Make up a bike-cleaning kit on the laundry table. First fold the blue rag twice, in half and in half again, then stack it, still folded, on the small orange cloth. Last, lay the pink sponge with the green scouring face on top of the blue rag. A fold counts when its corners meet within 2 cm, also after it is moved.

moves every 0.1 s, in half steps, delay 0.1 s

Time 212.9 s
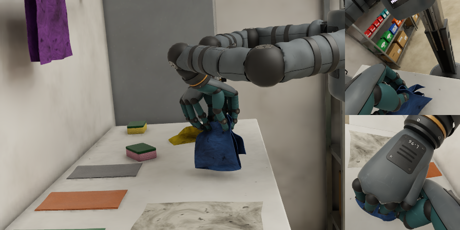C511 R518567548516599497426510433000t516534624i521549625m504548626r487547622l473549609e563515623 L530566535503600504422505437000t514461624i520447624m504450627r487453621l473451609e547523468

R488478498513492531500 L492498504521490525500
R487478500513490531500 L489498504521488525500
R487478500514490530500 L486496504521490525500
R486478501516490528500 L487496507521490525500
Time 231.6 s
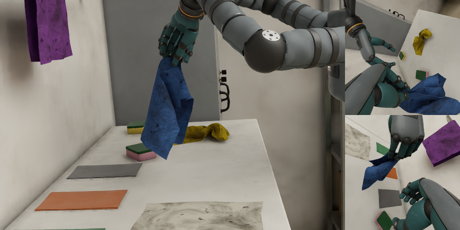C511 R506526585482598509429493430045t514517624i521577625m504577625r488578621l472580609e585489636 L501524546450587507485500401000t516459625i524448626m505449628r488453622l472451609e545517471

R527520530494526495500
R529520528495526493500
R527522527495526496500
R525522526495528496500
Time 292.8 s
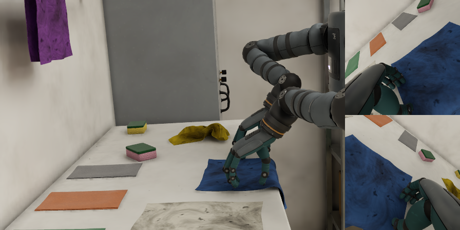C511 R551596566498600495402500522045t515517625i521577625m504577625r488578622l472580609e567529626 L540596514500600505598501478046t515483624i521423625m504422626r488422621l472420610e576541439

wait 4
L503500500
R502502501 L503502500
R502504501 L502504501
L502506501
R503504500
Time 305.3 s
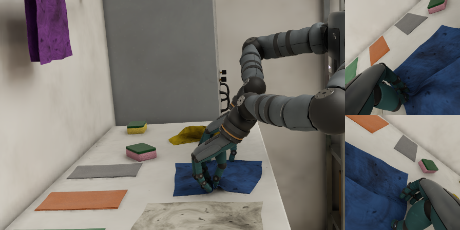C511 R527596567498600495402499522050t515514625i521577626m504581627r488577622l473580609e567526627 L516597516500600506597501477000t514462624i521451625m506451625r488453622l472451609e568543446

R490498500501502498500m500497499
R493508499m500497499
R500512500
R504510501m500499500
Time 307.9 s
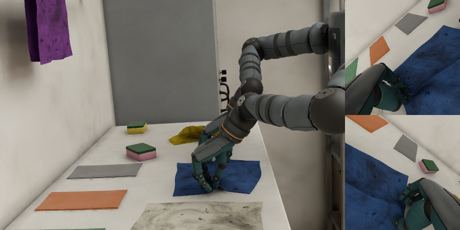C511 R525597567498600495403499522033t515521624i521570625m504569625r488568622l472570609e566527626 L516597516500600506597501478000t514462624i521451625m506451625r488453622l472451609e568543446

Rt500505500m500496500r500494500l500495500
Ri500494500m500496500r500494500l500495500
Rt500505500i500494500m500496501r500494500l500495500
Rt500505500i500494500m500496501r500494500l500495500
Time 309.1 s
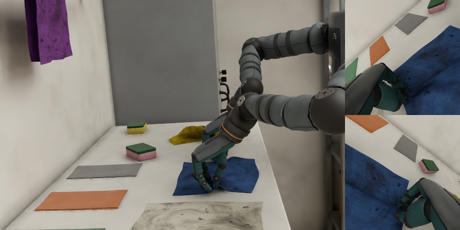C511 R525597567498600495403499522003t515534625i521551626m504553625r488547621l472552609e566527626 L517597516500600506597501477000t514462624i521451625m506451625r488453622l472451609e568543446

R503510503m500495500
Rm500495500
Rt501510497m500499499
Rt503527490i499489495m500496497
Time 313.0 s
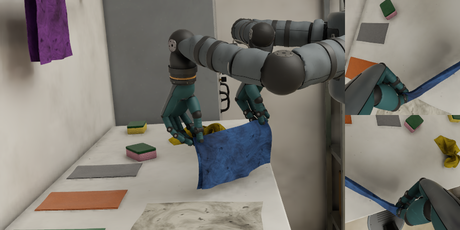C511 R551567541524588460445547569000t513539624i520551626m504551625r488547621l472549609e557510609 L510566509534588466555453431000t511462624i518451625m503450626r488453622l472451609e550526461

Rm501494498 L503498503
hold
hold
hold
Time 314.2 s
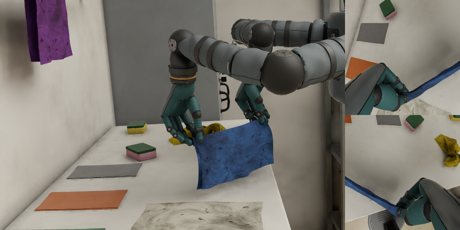C511 R551567541525588460445547569000t514539624i519551626m504550625r488547621l472549609e557510609 L510566509533588466555453431000t511462624i518451625m503450626r488453622l472451609e550526461

hold
hold
hold
hold
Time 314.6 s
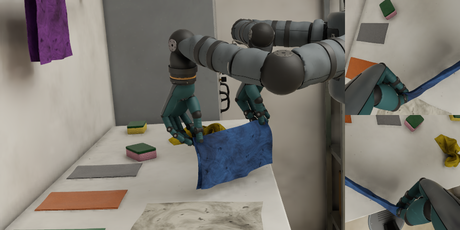C511 R551567541525588460445547569000t514539624i519551626m504550625r488547621l472549609e557510609 L510566509533588466555453431000t511462624i518451625m503450626r488453622l472451609e550526461

hold
hold
hold
hold
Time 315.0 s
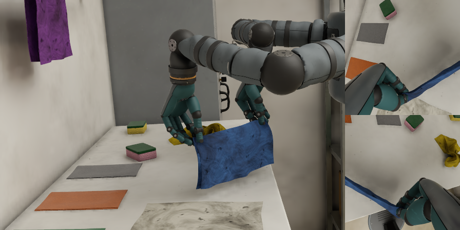C511 R551567541525588460445547569000t514539624i519551626m504550625r488547621l472549609e557510609 L510566509533588466555453431000t511462624i518451625m503450626r488453622l472451609e550526461

hold
hold
R493520531494500495500 L493518531495500496500
R481538559489502491500e530530571 L481538559492500491500
R466544570491502492500 L469542570491500492500
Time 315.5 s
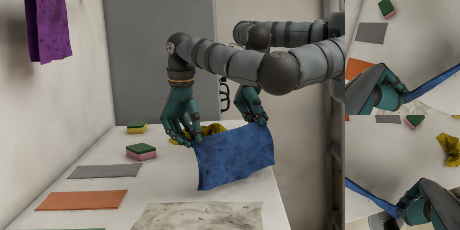C511 R549571547528585456447552567000t514539624i519551626m504550625r488547621l472549609e560514617 L508571515537586464553449433000t511462624i518451625m503450626r488453622l472451609e547527468

R460540565495500496500 L461540564494500498500
R459544557 L459544554
R460548550503500503500 L461548548503500503500
R468550543506500505500 L467550540506500505500
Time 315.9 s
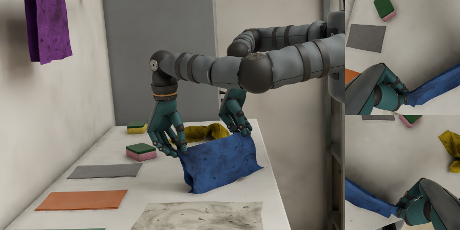C511 R540581561529584455448554566000t514539624i519551626m504550625r488547621l472549609e566520627 L499580528538584462552447434000t511462624i518451625m503450626r488453622l472451609e542529487

R474550535508500506500 L475552534508500506500
R481548526507500508500 L481548526507500508500
R486542520508500506500 L488542518507500508500
R494526511 L495524509
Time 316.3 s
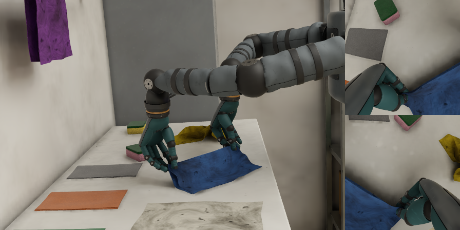C511 R534592567526588459446548569000t514539624i519551626m504550625r488547621l472549609e567524628 L493591535534588466555452431000t511462624i518451625m503450626r488453622l472451609e543533495

hold
hold
hold
hold
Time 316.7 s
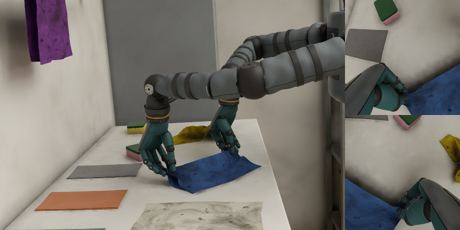C511 R534593568525588460446547569000t514539624i519551626m504550625r488547621l472549609e567525628 L493592535533588467555453431000t511462624i518451625m503450626r488453622l472451609e543533496

L504500498
R503498497
hold
R503498497
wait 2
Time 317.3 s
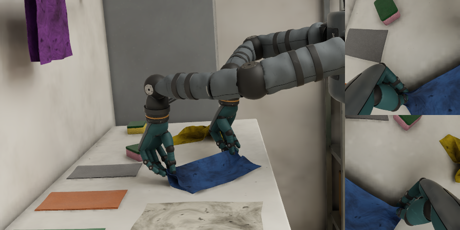C511 R534593567525588460446547569000t514539624i520551626m504551625r488547621l472549609e567525628 L493592535533588467555453431000t511462624i518451625m504450626r488453622l472451609e543533496

hold
Rt503518493i501489496m500496498r500502500l500502500 Lt505481493i501510496m501504497r500498500l500498501
Rt502506497i501500499m500505500r499509501l499508501 Lt504493497i502500499m500496499r499491501l498492501
Rt501493499i501512500m500513500r499516501l499519501 Lt504506500i502487501m500487500r500484501l499486501
Rt501488500i500516500m500516500r500520501l501515500 Lt503511500i502482501m500487500r500480501l500485500
Rt501485501i500518500m500514500r501513500l501512499 Lt503513500i501481499m500486500r501487500
Rt500491501i500508499m500507500r501507499l501506499 Lt501508500i501489499r500494499l500493499
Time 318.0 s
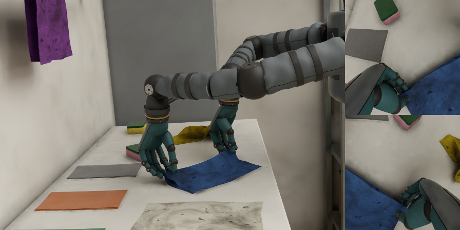C511 R534593567526588460446547569022t515529624i521566626m504566625r487566622l472566610e567525628 L493592535533588467555453431020t515471624i521436626m504437625r488433623l472435610e543533496

Rt500497500m500502500 Lt500503500i500497499m500496500r500499499l501495500
Ri500498500
R499490502505500507500t500499500i500501500m500501500r500502500l500503500 L503490500506500505500t500501500i500499500m500498500r500498500l501496500
R494472508516500515500e489474488 L499472504517500514500
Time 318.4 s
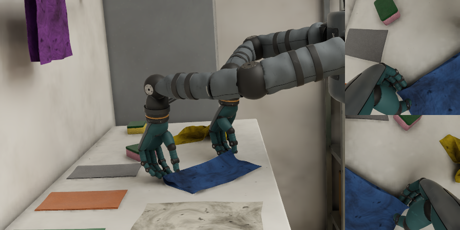C511 R534592568524589461445545570027t515526624i521568625m504568625r488568621l472570609e567524628 L493592536532589468556455430027t515474624i521432625m504432625r487432622l473430610e543534494

R497464507522496518500t500494500i500506500m500506500r500506500l500506500 L500464503522506518500t500506500i500494500m500494500r500494500l500494500e503498443
R502468501519490515500t500489500i500511500m500511500r500511500l501510500 L505468494519512515500t500511500i500489500m500489500r500489500l500490500
R501474498516478513500t500484500i500515500m500515500r500514500l500515500 L510474488516520513500t500515500i500485500m500485500r500485500l500487500
R501480498514468509500t500486500i500513500m500513500r500513500l500513500 L514478483514532511500t500513500i500487500m500487500r500487500l500489500
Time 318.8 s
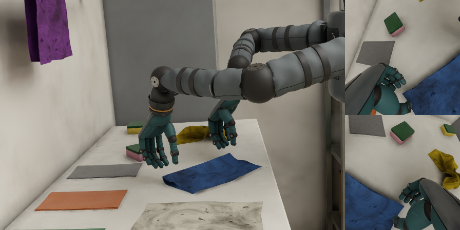C511 R533585569515596476434528570047t515516624i521578625m504578625r488579622l473581610e565518625 L492585535519596479553472420047t515484624i521422625m504422625r487421622l473420610e544534481

R503480497512458507500 L515480479514542511500
R503482497511450509500 L517482475514550509500t500504500
R503484497510446510500t500499500 L521484474512554507500l500498500
R504488498508442509500 L523486475511558506500
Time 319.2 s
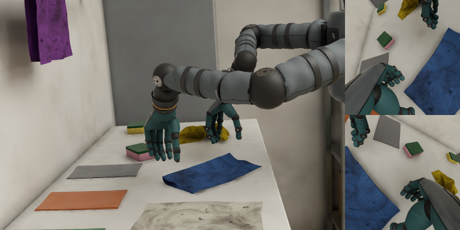C511 R533582569515598490412518543064t515507624i521586625m504586625r488587622l472589609e566515627 L495581530505599485522484404063t515492624i521414625m504414625r487414622l473413610e547535473

R504490498507442508500 L523490478507558503500
R503492500504444508500e522490523 L524492483506556502500
R503496497502448510500 L527496489504554501500
R501498493500452510500 L532498495502550501500l500499500
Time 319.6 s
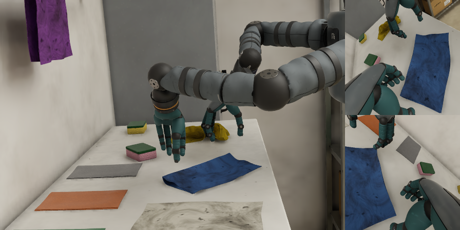C511 R533580569511599500401511503064t515507624i521586625m504586625r488587622l472589609e571513632 L500580527498599490480490403063t515493624i521414625m504414625r487414622l473412609e547536473

R491502482498454509500 L543502501497546500500
R480506471495456509500 L555506506496546502500
R468510456494456508500 L565510509495546503500e501506498
R462512446492456507500 L572514512492546504500e504506495
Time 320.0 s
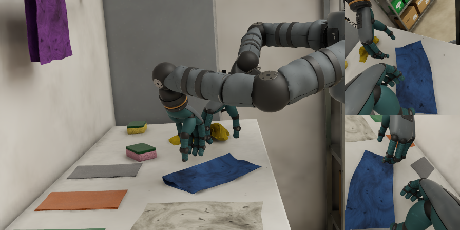C511 R528581563504600499405504468064t515507624i521586625m504586625r488587622l472589609e572515633 L511581528492599489447487416064t515493624i521414625m504414625r487414622l473412609e547537472

R455516441492456504500 L580518516491546505500e504510498
R452520435490454502500 L586520521492546507500e504514501
R460514447492464504500 L569516517493536505500
R482506475 L533508506497516503500
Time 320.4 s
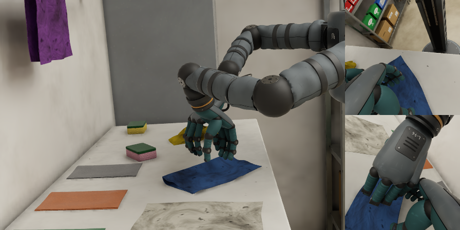C511 R517585550503600495420499440064t515507624i521586625m504586625r488587622l472589609e565516625 L527585531483598487423479439063t515493624i521414625m504414625r487414622l473412609e548539471

hold
hold
hold
hold
hold
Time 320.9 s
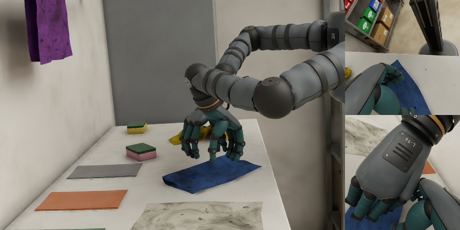C511 R517585549503600494421498439064t515507624i521586625m504586625r488587622l472589609e564517624 L527585532483598488423479440063t515493624i521414625m504414625r487414622l473412609e549539471

R504500501
hold
hold
hold
R500512497498496499500 L498512499509498489500
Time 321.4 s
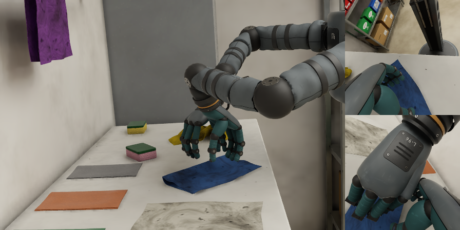C511 R517585550503600494421498439064t515507624i521586625m504586625r488587622l472589609e565517624 L527585532483598488423479440063t515493624i521414625m504414625r487414622l473412609e549539471

R497526495498494499500 L496526499516494477500
R497530495500494500500 L495530496516494477500
R500528497500496500500e493510489 L497528497514496483500
R501526498500498500500 L501526498509498489500
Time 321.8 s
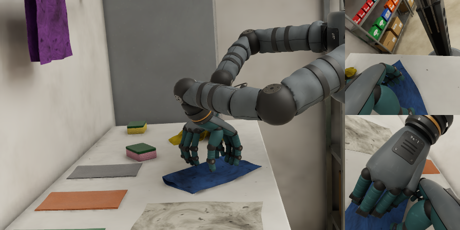C511 R516592549504600494423499436064t515507624i521586625m504586625r488587622l472589609e563520623 L527592532499600499423498436063t515493624i521414625m504414625r487414622l473412609e550544472

R503524500 L503524500504500495500
R503522500 L503522500501500498500
R503518500 L501518498
R504512498 L501510498
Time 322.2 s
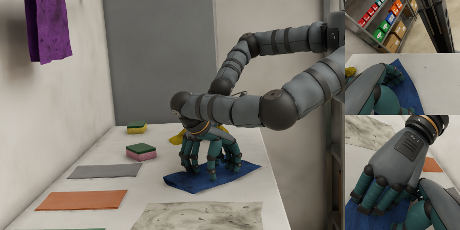C511 R516596549504600494424499436064t515507624i521586625m504586625r488587622l472589609e563523622 L527596532502600501423502436063t515493624i521414625m504414625r487414622l473412609e551546473

hold
hold
L502502501
R503506500 L502506501
R503510500 L503508500
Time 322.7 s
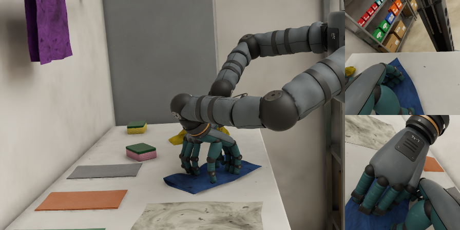C511 R516597548504600494423499436064t515507624i521586625m504586625r488587622l472589609e563523622 L526597532501600501423501436064t515493624i521414625m504414625r487414622l473412609e551546473

R504514501m500501501 L503510500m501500500
R504516501 L503512500
Lt499500501
R504518501t501502501 L501514498m500499501
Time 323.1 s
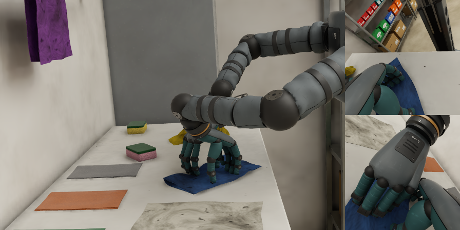C511 R516597548503600493423498436065t514506624i521586625m504585625r488587622l472589609e563523621 L527597532501600501424501436064t516493624i521414625m504414625r487414622l473412609e551546474

Rm501502501 Lt499499501i500500501
Rt501503501 L503514497
Rm501503501 Lt498499500m500498501
Rm500503501 Lt499500500m500500501r500501500
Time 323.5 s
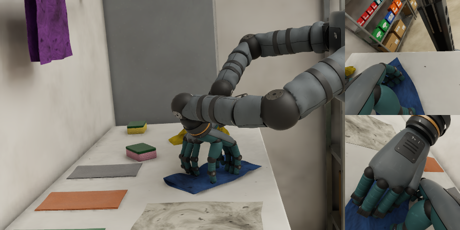C511 R516597548503600494423499436065t515506625i521586625m505585625r488587622l472589609e562523621 L527597532501600500424501436063t516493625i521414626m504414625r487414622l473412609e551546474

R506516502t501504500 L503512497t499493500i500504500m500502500r500506500l500505500
R506504502t501502500i500499500m500501501r500498500 L503502497t500486499i500508499m500504499l500506500
R506494502t501506500i500496500m500498500r500493500l500494500 L501490498t500483498i500509499m500505499
R503492505t501510500i500493500m500495500r500493500l500493500 L502488504t500487499m500506500r500504500l499504498
R502494510500500500500t500508500r500494500l500493499 L503492505503500500500i500506500m500507500r500508500l499506499
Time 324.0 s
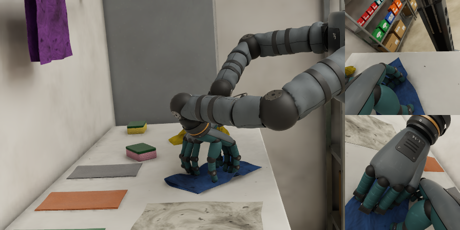C511 R516596549504600494424499436060t515509625i521584625m504585625r488583622l472585610e563523622 L526596532501600500424501436044t516480624i521422625m504418624r487419622l473418610e550546474

R505504507i500495500m500496500r500495500l500495499 L505506504t499513501i500493501m500496501r500495500l499494500
R504516501t499497500i500501500m499500500r500498500l500497500 L504518501501500498500t499516501i500490501m500492501r500491500l500493500
R503514500t499492500i500507500m500505500r500508500l500508500 L503514500i500490500
R503500500500500500500t500491499m500507500 L501500498500500500500t500510500i500494499m500496500l501497500
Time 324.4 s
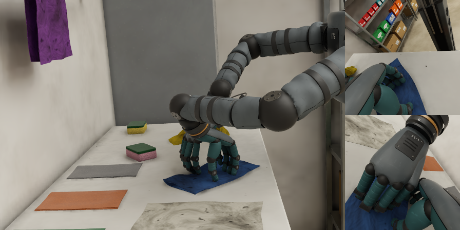C511 R516597550504600494424499436051t515515625i521580625m504581625r488578622l472579609e563523622 L526597533502600502423503436054t515486624i521417626m504416626r487416622l472414610e551547474

Rt500490499m500507500 Lt500509500i500497499l500497500
Rt500492499l500503500 Li500499500
Rt500497500m500501500l500501500 Lt501505500
Rt500501501m500500501
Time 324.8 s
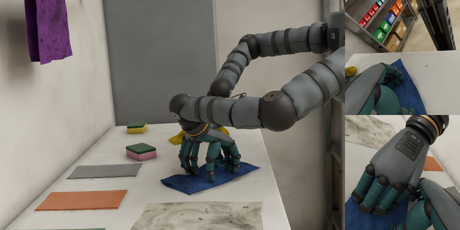C511 R515597550504600494424499436067t515505624i521586625m504588625r488587622l472589609e563523622 L526597533502600502423503436066t514494624i521413625m504414625r487413622l473411609e551547474

Lt501502500l500499500
Rt500502500 L503500500t501500500
hold
R503494500t500501500m500499500 Lt501499500
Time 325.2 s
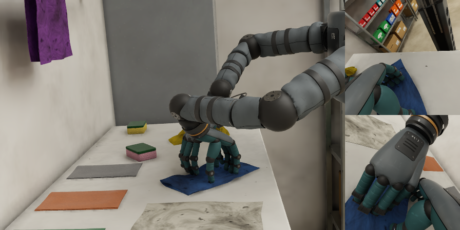C511 R516597550504600493424498436065t515507624i521586625m504587626r488587622l472589609e563523622 L526597533502600502423503436067t515496624i521413625m504414625r487413622l473411609e551547474

R503482500 Lt501498500
R500474497
R498478493500502500500 Lt501498500
R496490489500504500500 Lt500498500
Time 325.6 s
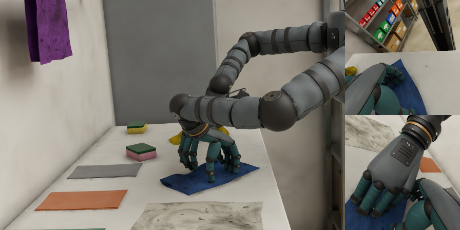C511 R515593549504600493423499436064t515507624i521586625m504587626r488587622l472589609e563521622 L526597533502600502423502436066t515494624i521413625m504414625r487413622l473411609e551547474

R493504489502506501500 Lt500498500
R495516491 Lt500498500
R498524496500502500500 Lt500498500
R503522500 L503496500t500497500
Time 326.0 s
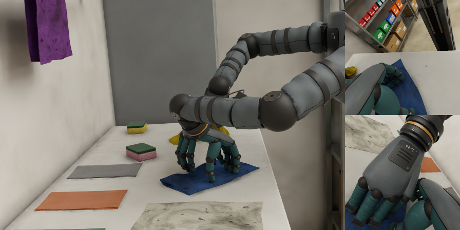C511 R513595547504600494421499438064t515507624i521586625m504587626r488587622l472589609e562523620 L526597533502600502423503436065t515494624i521413625m504414625r487413622l473411609e551547474

R504512501 L503488500
L501482498t500499500
L497486495500502500500t500501500
L492494491499504502500
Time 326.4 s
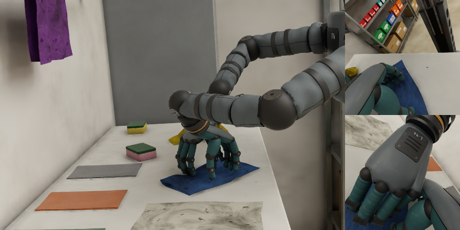C511 R513597547503600494421499438064t515507624i521586625m504586625r488587622l472589609e562524620 L526594532502600502423503436063t515491624i521413625m504414625r487413622l473411609e550546474

L490502490499504502500
L493510492500504500500
L498516496
L504516498
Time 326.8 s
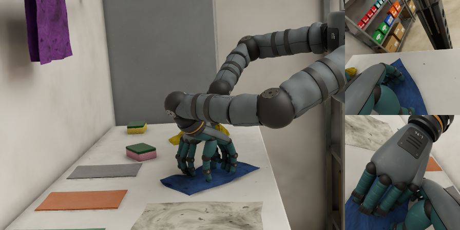C511 R513597547503600494421499438064t515507624i521586625m504586625r488587622l472589609e562524620 L524596530502600501421502438064t515492624i521413625m504414625r487413622l473411609e550546475

hold
L503502500
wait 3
R503508500 L503506500
R503512500t499500500 L503510500
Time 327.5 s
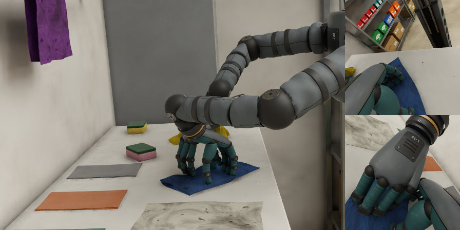C511 R513597547503600494421499438064t515507624i521586625m504586625r488587622l472589609e562524620 L524597530502600501421502438064t515493624i521413625m504414625r487413622l473411609e550546475

R504514501 L503510500
L503512500m499500500
R504516501t500501500
Li500501500
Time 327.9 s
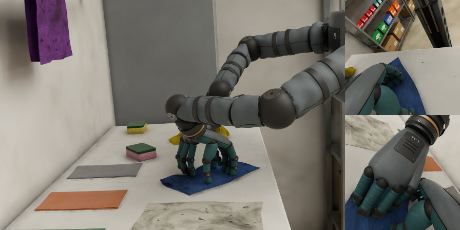C511 R513597547503600494421498439065t515506624i521586625m504586625r488587622l472589609e562525619 L524597531501600501421502438064t515493624i521413625m504414625r487413622l473411609e550546475

L501512498t500499501
Rt500502500
Lm500499500
Lt499499500
R504516501t500505500i500496500m500497500r500497500l500496500 Lt500497500i500503500m500503500r500503500l500501500
R504518501t500506500i500495500m500495500r500495500l500494500 Lt500496500i500505500m500505500r500505500l500503500
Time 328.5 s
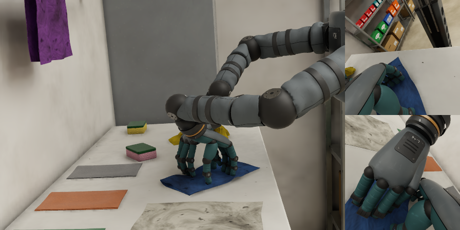C511 R513597547503600494421498439065t515506624i521586625m504585625r488586622l472588609e561525619 L524597531501600501421501438064t515493625i521414625m504414625r487414622l473412610e550546476

Ri500495500 Ll500502500
R506516502500498497500i500495500m500495501r500495500l500495500 Lt500496500i500505500m500505500r500505500
Rt501507501i500495500m500496501r500495500l500495500 Li500505500m500505500r500505500
Rt500507501i500495500m500496501r500495500l500495500 Lt499495500i500505500m500505500r500505500l499497498
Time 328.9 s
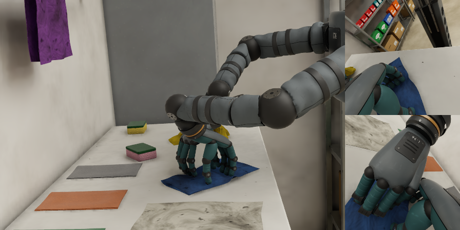C511 R513597547504600493422499438057t515508624i521579625m504581624r488580622l472580609e561524619 L524597531501600501422501438058t516492624i521419625m504419625r487420622l474417611e550546476

R505518504i500495500m500496501r500495500l500495500 Li500505500m500505500r500505500l499492498
Ri500495500m500496501r500495500l500495500 Lt500495500i500505500m500505500r500505500
Ri500495500m500496501r500495500l500495500 Lt500494500i500505500m500505500r500506500
Rt500505500i500495500m500496501r500495500l500495500 Li500505500m500505500r500506500
